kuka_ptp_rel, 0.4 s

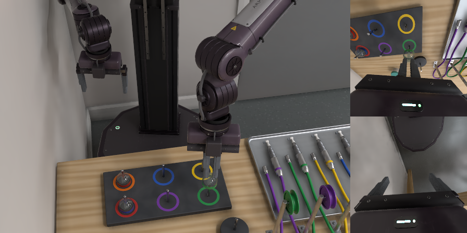R joints -24 10 -23 132 -3 -106 28, 284 -118 41, 0 0 -100, 0 100 0, 110. L joints 98 31 -116 79 -60 0 139, 619 187 113, 26 0 -97, 0 100 0, 9. Torso joints 769. Camera 1213 136 947, -67 -3 -74, -5 100 0

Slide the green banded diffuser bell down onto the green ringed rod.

L: PTP_REL {A1 -0.93, A2 -0.22, A3 -0.15, A4 -0.70, A5 0.74, A6 -0.34, A7 -0.38}
L: GRIP(7.0)
